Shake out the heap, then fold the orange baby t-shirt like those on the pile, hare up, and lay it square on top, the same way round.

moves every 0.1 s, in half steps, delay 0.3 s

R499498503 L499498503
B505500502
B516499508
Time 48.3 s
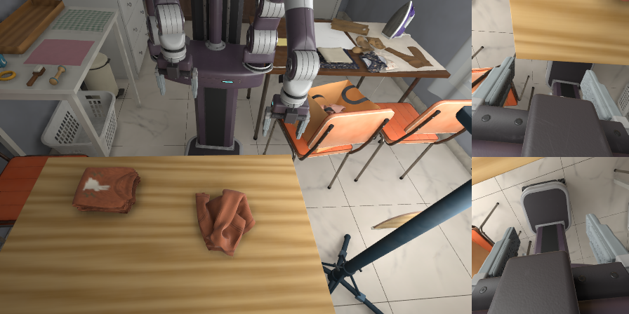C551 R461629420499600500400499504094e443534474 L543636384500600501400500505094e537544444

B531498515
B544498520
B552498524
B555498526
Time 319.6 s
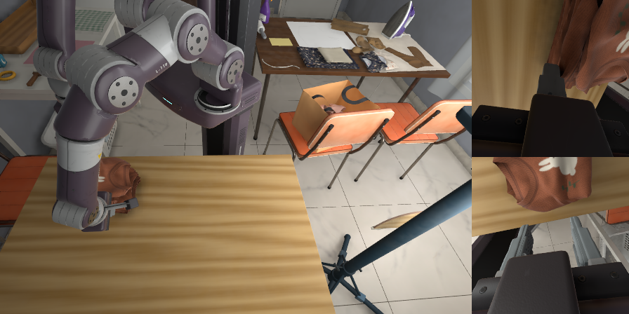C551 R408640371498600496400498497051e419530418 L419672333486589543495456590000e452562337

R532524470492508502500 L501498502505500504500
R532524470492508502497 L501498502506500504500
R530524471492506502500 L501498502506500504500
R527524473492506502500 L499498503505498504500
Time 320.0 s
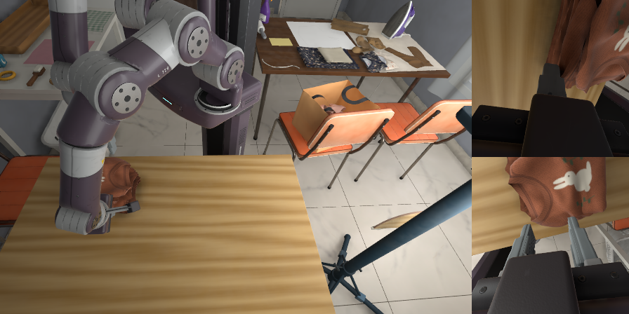C551 R415646364496600491400496503045e423534413 L419672333483587547497452588000e453564336

R523524475492506502500
R520526478494506501497
R520528481496506502500
R519528479496506502500
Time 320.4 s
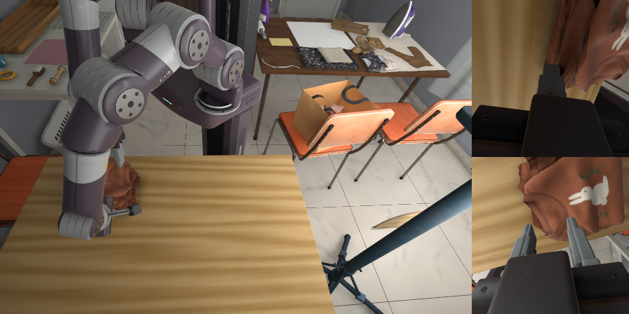C551 R420651358493599487400494508042e426539409 L419672333481585549497450586000e454565335

R519528479496506500500
R518528482494504501500
R515526486495504503500
R513522486496506502496
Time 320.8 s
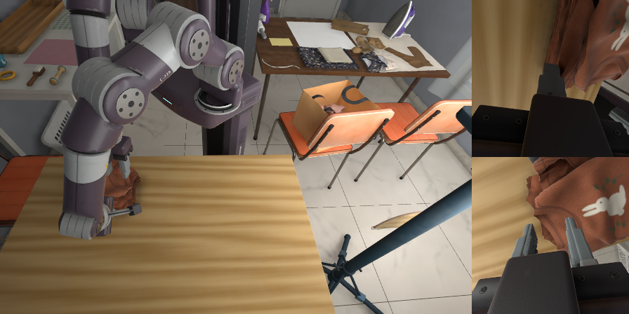C551 R424658353492599485401494512042e429545404 L419672333481585549497450586000e454565335

R512518487496506500500
R509514491496504500500
R505506497
R502500499498502501500
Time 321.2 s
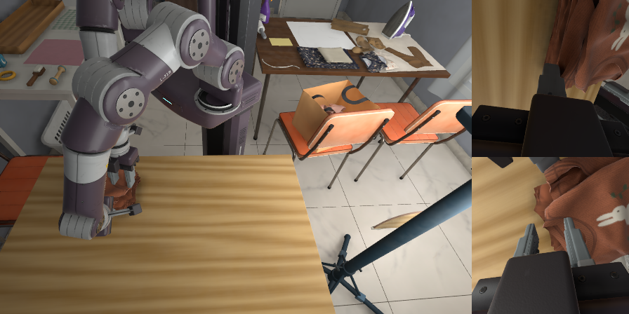C551 R427663350490598483402493517038e431551402 L419672333481585549497450586000e454565335

hold
hold
hold
hold
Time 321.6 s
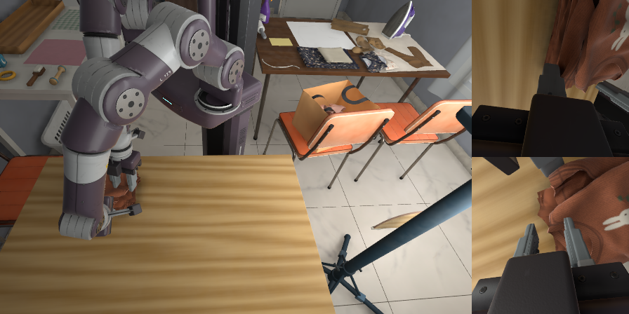C551 R427663349489598482402492518038e432552401 L419672333481585549497450586000e454565335

R500498504
hold
R499498503
hold
R499498503
hold
R499502503
R500508500499500503500
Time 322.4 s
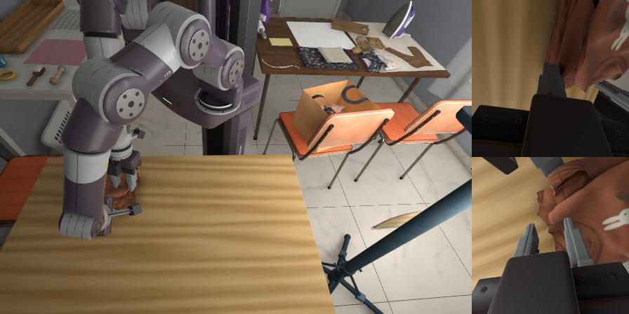C551 R427663349489598482402492518038e432552401 L419672333481585549497450586000e454565335

R500514500498502505497
R499516498498504505500
R499518498498504505500
R501518497498502505500
R501516497498502505500
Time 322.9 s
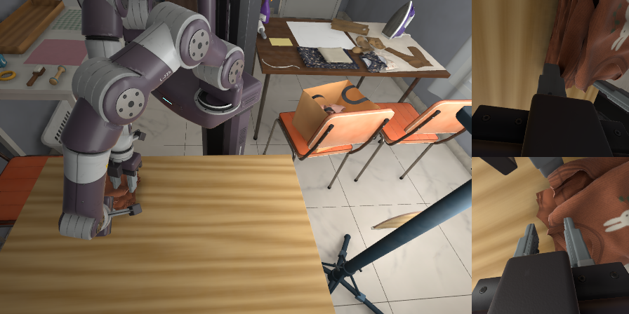C551 R427666349486597482402490519035e433555401 L419672333481585549497450586000e454565335

R499512498498502505500
R498508501498502505494
R497502504499502507500
R497498504499500507496
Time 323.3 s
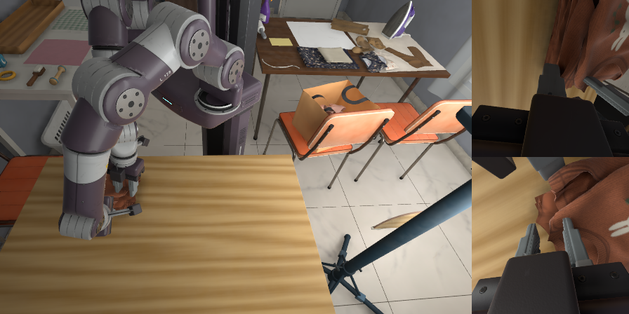C551 R427670347482597481403486521035e434559400 L419672333481585549497450586000e454565335

R497498504499500507500
R497498504499500507495
R497498504499500507500
R497498504499500507500
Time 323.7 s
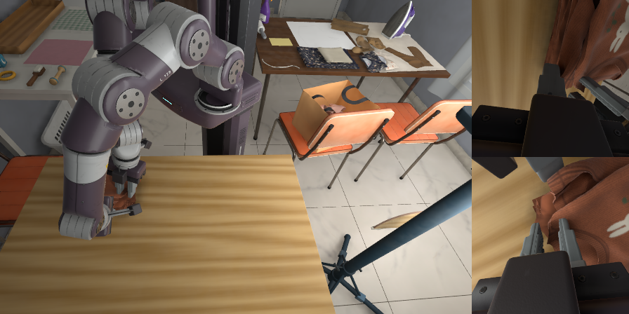C551 R426670347477596481404482522025e435561401 L419672333481585549497450586000e454565335

hold
hold
R499500503499500503495
R496502502499502507491
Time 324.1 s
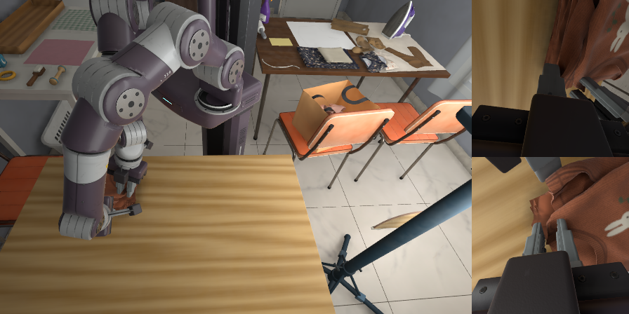C551 R425670348472594481405477522020e436561401 L419672333481585549497450586000e454565335

R497502504499502507500
R497502504499500507497
R496502505499500507500
R495502503499500507500
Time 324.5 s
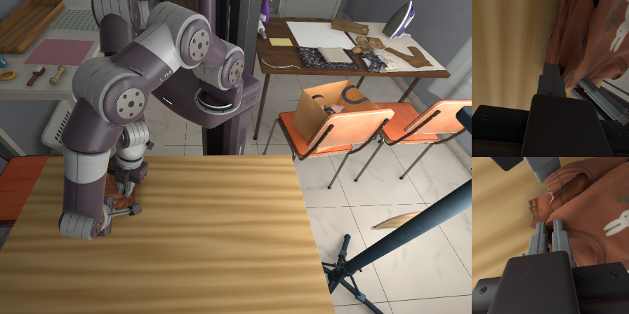C551 R425670348469593480406473523011e437563401 L419672333481585549497450586000e454565335

hold
R497500504499500503500
hold
R499500503500500500495
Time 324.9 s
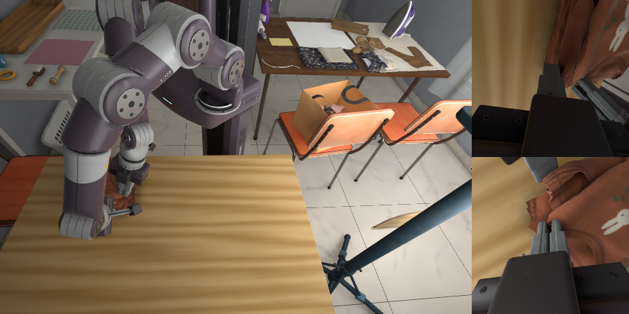C551 R425671348465591480408470523006e438564402 L419672333481585549497450586000e454565335

hold
hold
hold
hold
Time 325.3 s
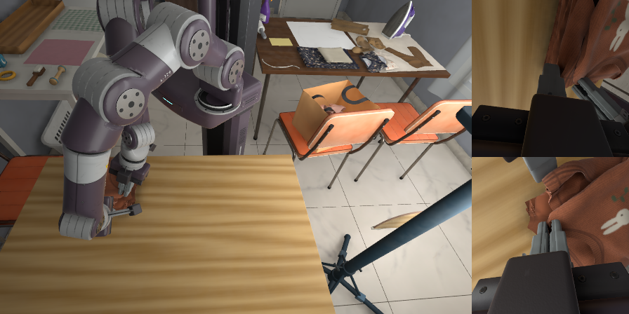C551 R424671348464591480408469523002e438564402 L419672333481585549497450586000e454565335

hold
R499492503498500496500
R499486503497500495500
R497480504496498493500
R497476504496498493500
R496474506496500493500
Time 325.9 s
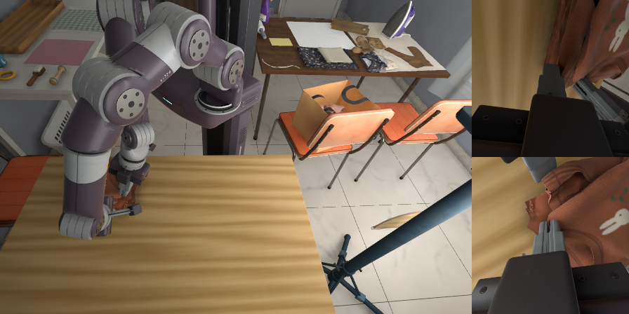C551 R424669348466592479407471523002e438562403 L419672333481585549497449586000e454565335

R495476507496500493500
R496476509497498495500
R496474509497498495500
R496474509497500495500
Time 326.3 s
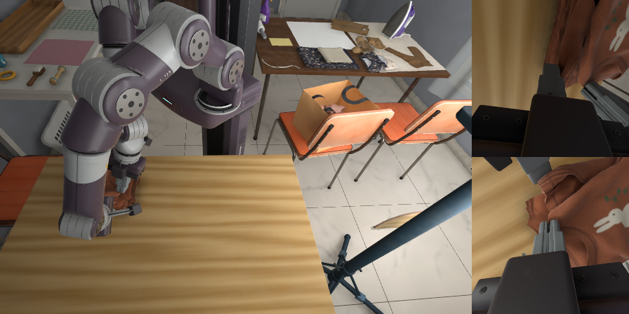C551 R423665349471593477406476523002e435557405 L419672333481585549497449586000e454565335

R496476509496500493500
R496480509497500495500
R497484508497500495500
hold
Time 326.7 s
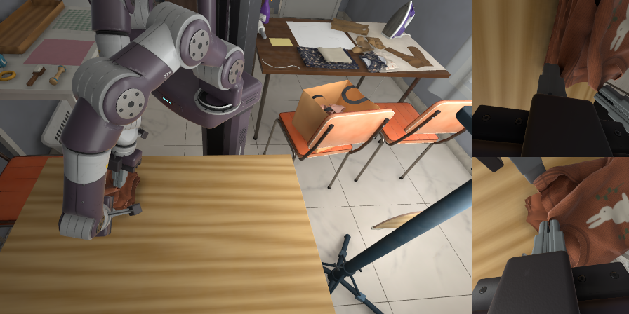C551 R423660350475593474405481523002e433552408 L419672333481585549497449586000e454565334

R501496502
hold
hold
L500494504502500499500
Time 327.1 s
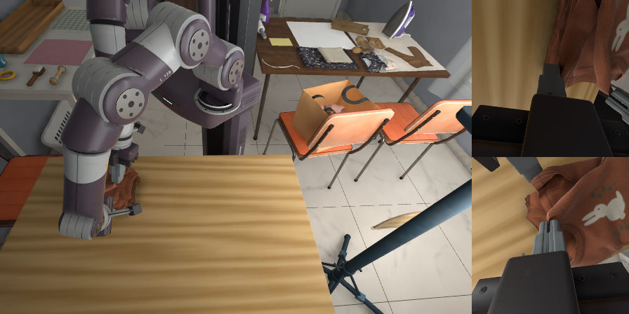C551 R422658351478594473404484523002e432550410 L419672333481585549497449586000e454565334

R499498503 L500488504
L501486506503502501500
L500486509
L499486512503500501500
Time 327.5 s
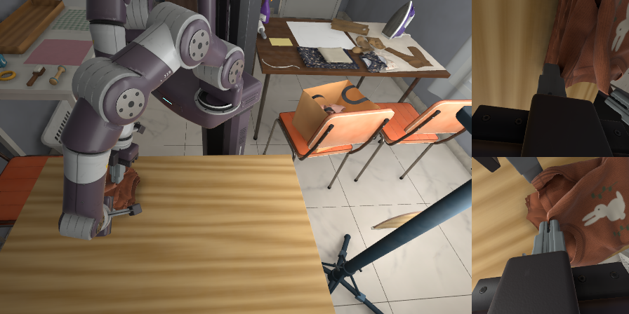C551 R422658351478594473404484523002e432550410 L419671333481585550497449586000e454565335

L498488514
L499490516503500501500
L498492519
L498494519503500501500
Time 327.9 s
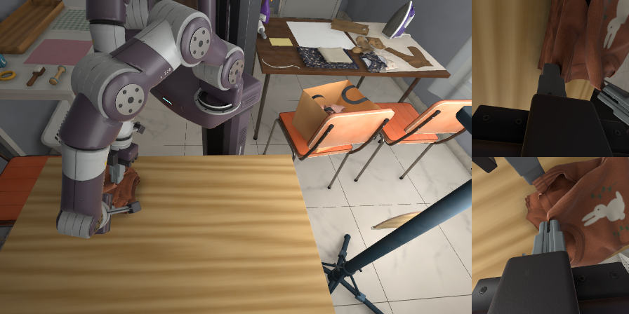C551 R422658351478594473404484523002e432550409 L419669335481584551498447585000e454563335

L498496519
L498498519503500501500
L499500516
L500500509501500502500
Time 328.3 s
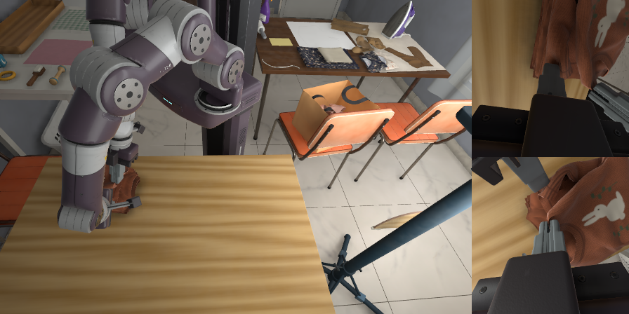C551 R422658351478594473404484523002e432550409 L419668338481583553498446584000e454561337

hold
hold
hold
R502498504496500502500 L500498504
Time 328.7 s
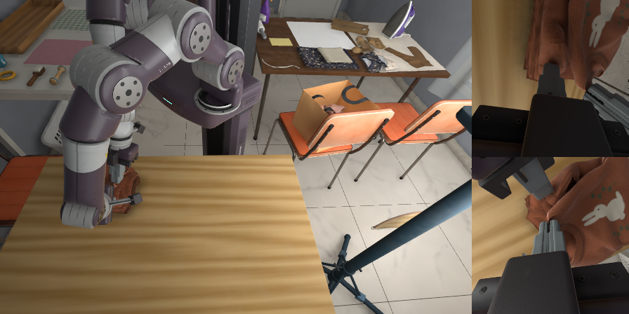C551 R422658351478594473404484523002e432550409 L419668340480582554498445583000e454561337

R502500504493498504500 L500500509
R502500504491498505500 L499500512501500502500
R502500504491500505500 L499500512
R502500504491500505500 L500500509501500502500
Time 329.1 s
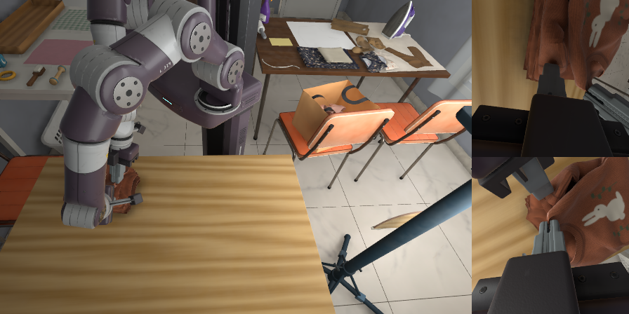C551 R422658351476592470404483522002e433550411 L419668341480582554499445583000e453561337

R504502503491500505500 L499500507
R504506503492500506500e506512508
R503510501494500505500
R504516500493500504500
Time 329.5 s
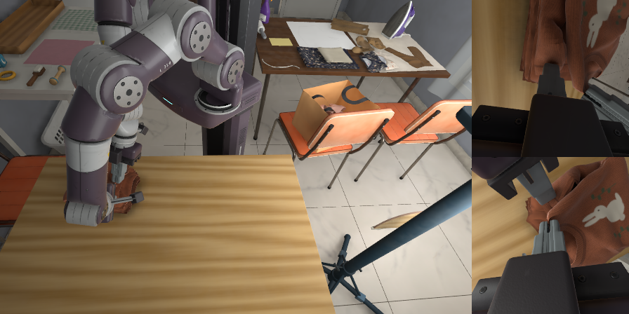C551 R423658351473590465405481524002e434553415 L419669342479581554499444583000e453562337

R505518502493500504500
R505516502493500504500e506522504
R504512500493500504500e505514497
Re503506496
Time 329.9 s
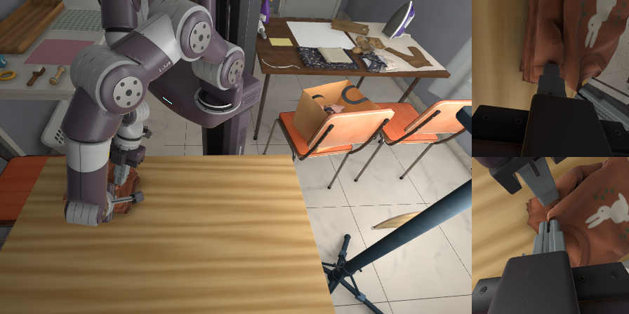C551 R423662350470587460406478525002e435558416 L418669342479581554499444583000e453562337

R501502502
hold
hold
hold
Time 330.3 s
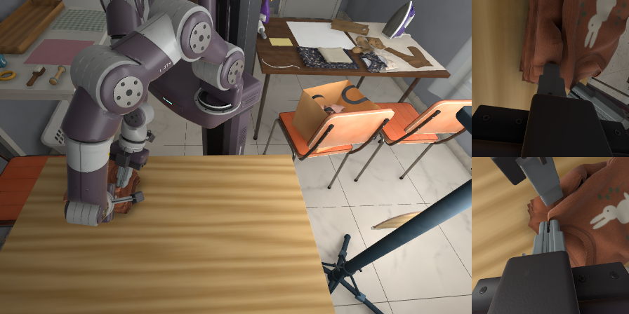C551 R424664350468585458406478526002e436559416 L418669342479581554499444583000e453562337

R501498497500498500500 L501496497
R502498495503498501500 L502492490
R503500492 L502490486497500499500
R504502489503498501500 L503488483
R503500487505498502500 L503486480495500498500
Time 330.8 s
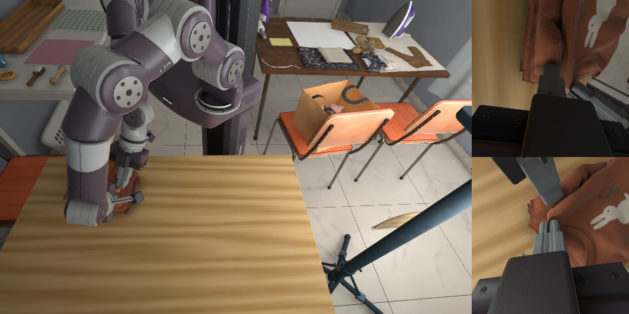C551 R424663349469585458406477525002e436559415 L419668341479581554499444583000e454562337

R501500488508498503500e507492465 L503484474491500496500e503492501
R501500488509498504500 L502482470489500496500
R503502487509498504500 L503480467489500496500
R504502489508498503500 L502478470488500495500
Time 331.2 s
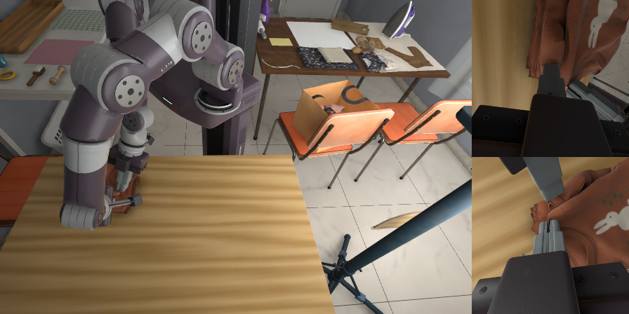C551 R424664346468586461406475522002e437559410 L419665336480584551498448585000e455560337

R502502490506496504500 L502474472488500495500
R501504493506498504500 L501474479488500495500
R502504495507498505500 L500472482486500494500
R503506496507498505500 L496470484486500494500
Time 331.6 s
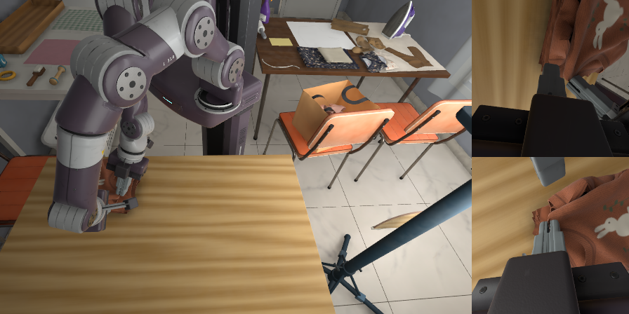C551 R425665343466588467406471519002e438559404 L419661329483588544497455589000e456555337

R502508499507498505500 L495466487486500494500
R500506500509500504500 L495468487483500493500
R501504502508500503500 L495470489483500493500
R501502502 L495474491486500494500
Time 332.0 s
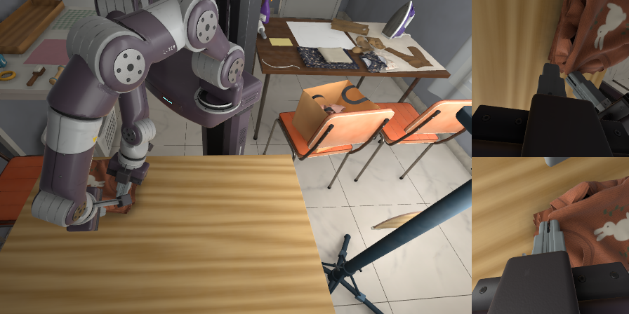C551 R425667342463588472407466516002e440561400 L419655325486593535495464593000e456549340

L497478495487500493500
L499488498491500496500
hold
R499498503501500502500
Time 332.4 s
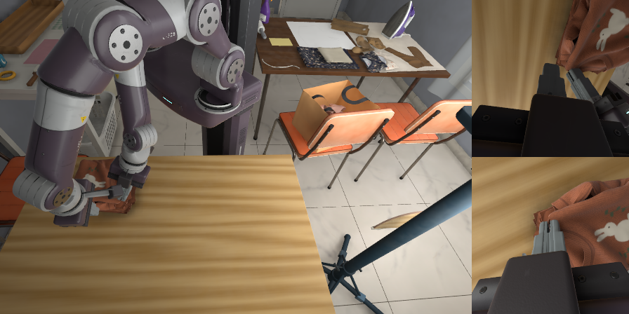C551 R425668342462589475408465515002e440562398 L418650322491597524493475597000e455544344

L501498502
hold
L500500504
R501496502496500500500 L496510509506500504500
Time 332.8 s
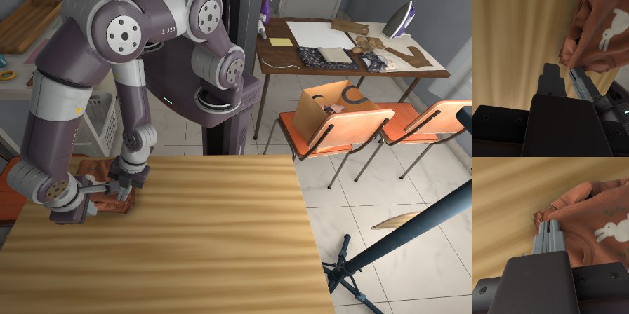C551 R425668342462589475408464515002e440562398 L418650322491597522493477597000e455543345

R502496504493500499500 L492520515513500507500
R500496504490500498500 L491528518516500510500
R499494503490502498500 L490532521516500510500
R500494504492502497500 L489534522516500510500
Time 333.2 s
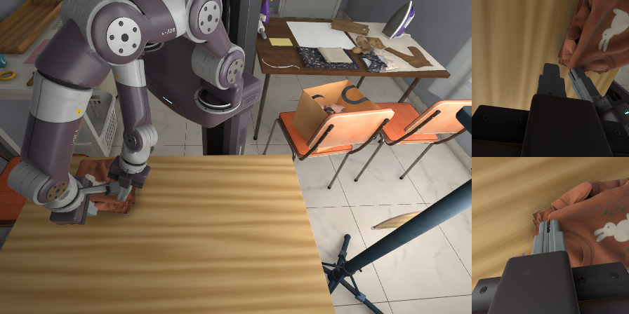C551 R425667342462588473408465516002e440562399 L417652323489596527494472596000e455546343

R501494506493500499500 L489534522516498510500
R499490507493500499500 L492532520516498510500
R497488508494500496500 L494530519515500508500
R497482508494500496500 L497532520513500507500
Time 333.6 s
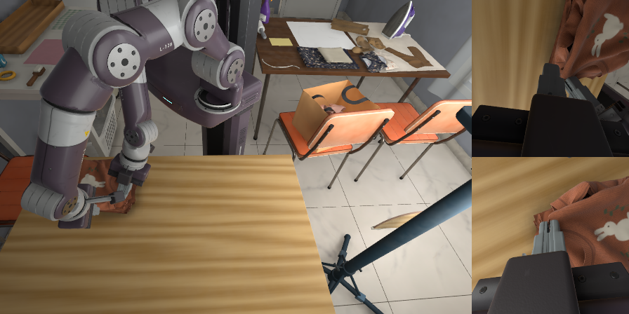C551 R425667342463587468407467518002e440561402 L415659327484591538496461592000e454554339

R496480511494500496500 L498530519508498507500
R495476512494500496500 L500524518506498508500
R495476512494500496500 L499518516506500508500
R495476512494502496500 L500512513505500504500
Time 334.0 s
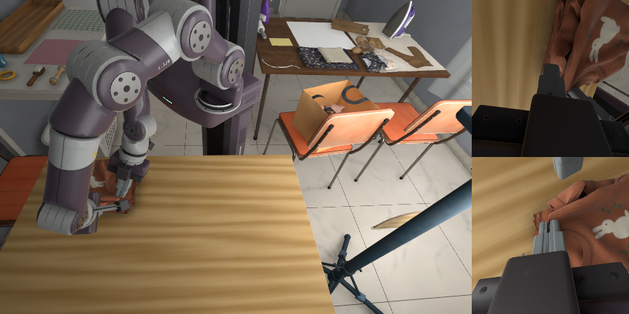C551 R425663344465586463407470520002e438558406 L414667331478585547498451587000e453562336

R496478511494500496500 L498504510504500503500
R498482510494500496500 L498500510
R497486508494500496500 L499498512
L500496513501500502500
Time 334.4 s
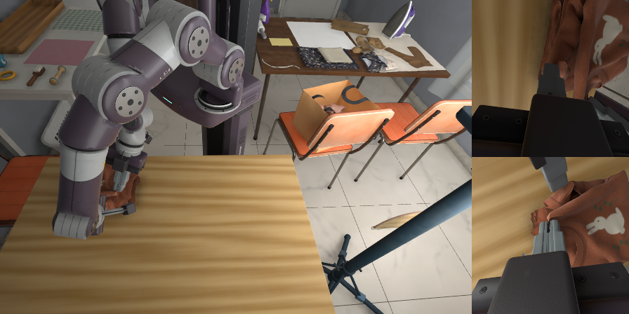C551 R424658346467585459406474521002e437555411 L414670333475582551500447585000e453565335

L498494514503500501500
L498494514
L499494516502500499500
L500496518502500499500
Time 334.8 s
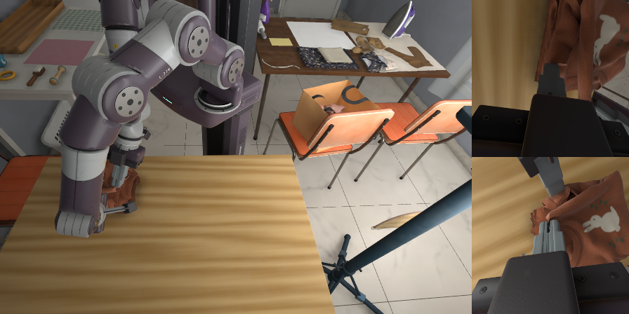C551 R423657346468584457405476522002e436554414 L414669335474582552500447585000e453565336

L499496516
L498496514
L498498514
L500498513502502499500
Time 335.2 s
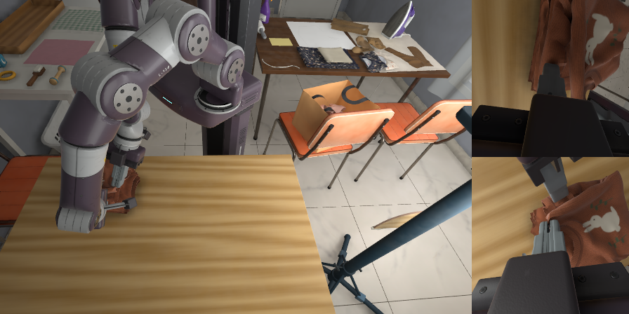C551 R423657346468584457405476522002e436554414 L414669338475581553500445584000e453564337

L501498511
hold
hold
hold
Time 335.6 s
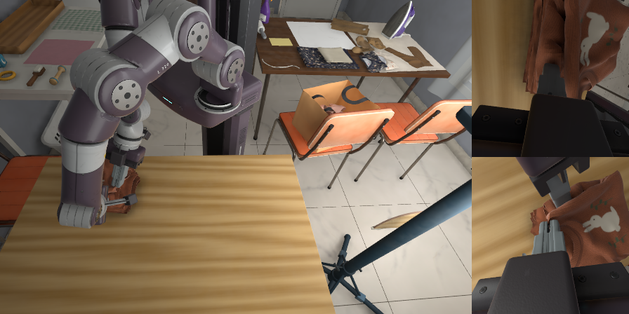C551 R423657346468584457405476522002e436554414 L413669340476581554500445583000e452563338

R501502502496500505500
R502504499491500509500e507518510 L499498503
R504506498489500510500 Le495496496
R505508497489498510500e513522503
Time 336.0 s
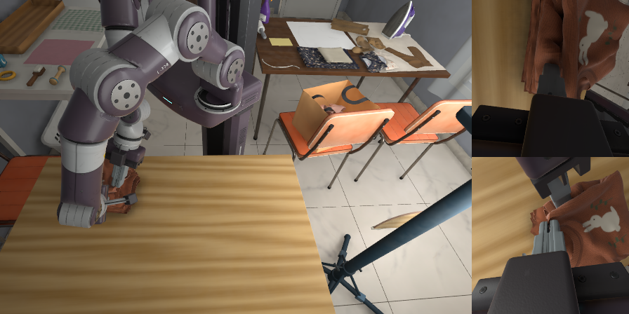C551 R423657346467584456406475523002e436555414 L413669341476581554500445583000e452563338

R503510496490498512500e512520496
R504512498490500512500
R504512498492500506500
R504514498496498505500e504514491
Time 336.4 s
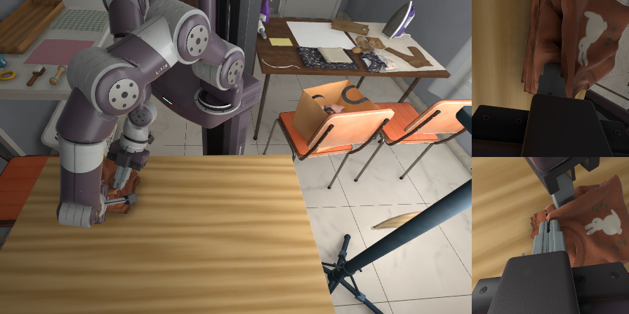C551 R424659345461577450408469524002e438559415 L413669341476581554500445583000e452563337

R502514499497498504500
R502516499
R502518499496500502500
R502516499497500504500e508518489
